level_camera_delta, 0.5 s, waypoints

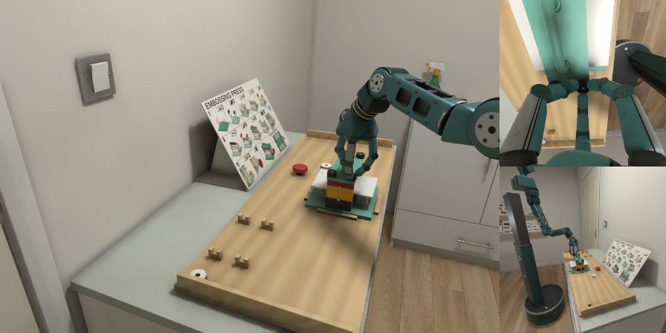R 255 386 810, 0 100 1, 53 0 -85, 16, tips 0 -16 152, 15 8 152, -15 8 153. Base. Camera 528, 0 42 91, 100 1 0

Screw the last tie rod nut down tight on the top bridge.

R500494500500441500517t500490500i507504500m493504500 B500500500
